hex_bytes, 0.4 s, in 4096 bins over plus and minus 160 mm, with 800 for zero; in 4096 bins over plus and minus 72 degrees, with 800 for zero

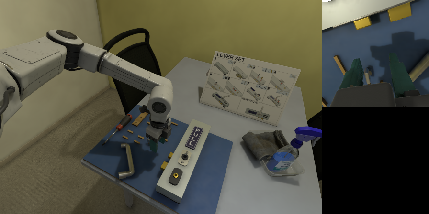R 21 577 444, 0 100 0, -56 0 -83, 43. Base. Camera 1415, 4 65 76, 100 -6 0

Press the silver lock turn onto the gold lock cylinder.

5B66C78B08047FE843CD0800800800
